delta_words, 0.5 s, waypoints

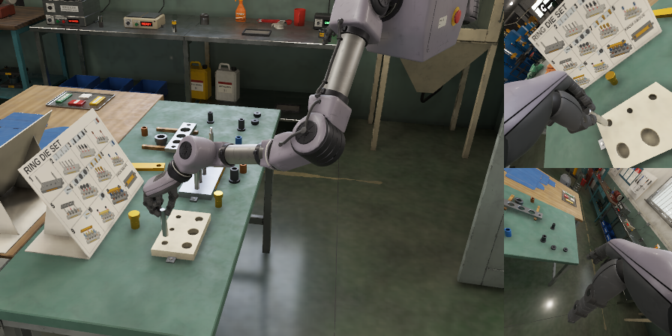R 346 493 1912, 0 100 0, -77 0 63, 96, tips 15 -12 123, 26 105 124, 5 106 125, -16 106 122, -40 102 103. L -229 740 1100, 0 100 0, 99 0 -17, 7, tips 14 -33 124, 21 -55 126, 5 -56 125, -12 -42 56, -28 -39 51. Base. Camera 869, 1 48 88, 100 -2 0

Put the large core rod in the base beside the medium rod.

R right 0 L left 1 up 1 away 1 close 7t502482494i499511496m500508496r500500500l500500500 B574484409
